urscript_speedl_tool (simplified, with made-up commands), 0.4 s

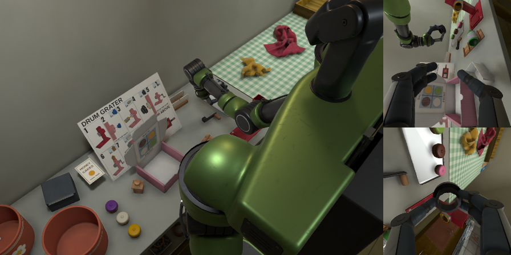R 149 1061 1090, 70 60 39, 38 -77 51, 39, tips 0 -27 144, 12 28 146, -12 28 146. L 66 1063 666, -1 18 98, 23 96 -18, 38, tips 0 28 146, 12 -27 146, -12 -27 147. Base. Camera 1232, 1 77 64, 100 -1 0

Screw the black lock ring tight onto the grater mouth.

right: speedl(in_tool([-0.151, -0.068, 0.021, -0.98, 0.09, -0.59]), a=5)
right: rq_move(206)
right: set_thumb([0.000, 0.000, 0.000])
right: set_index([0.000, 0.000, 0.000])
right: set_middle([0.000, 0.000, 0.000])
left: speedl(in_tool([0.000, 0.000, -0.001, 0.00, 0.00, 0.00]), a=5)
left: rq_move(178)
left: set_thumb([0.000, 0.000, 0.000])
left: set_index([0.000, 0.000, 0.000])
left: set_middle([0.000, 0.000, 0.000])
set_base([0.000, 0.000, 0.000])
